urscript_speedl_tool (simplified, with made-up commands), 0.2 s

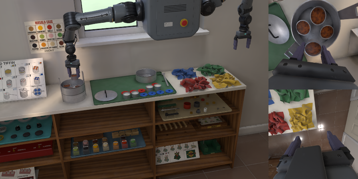R 776 697 2006, 0 100 0, 98 0 22, 94. L -478 820 1878, 0 100 0, -97 0 26, 55. Base. Camera 1822, -2 45 89, 100 4 0

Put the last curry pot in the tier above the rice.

right: speedl(in_tool([0.000, 0.000, 0.000, 0.00, 0.00, 0.00]), a=5)
right: rq_move(0)
left: speedl(in_tool([0.000, 0.001, 0.077, 0.00, 0.00, 0.00]), a=5)
left: rq_move(133)
set_base([0.000, 0.000, 0.00])
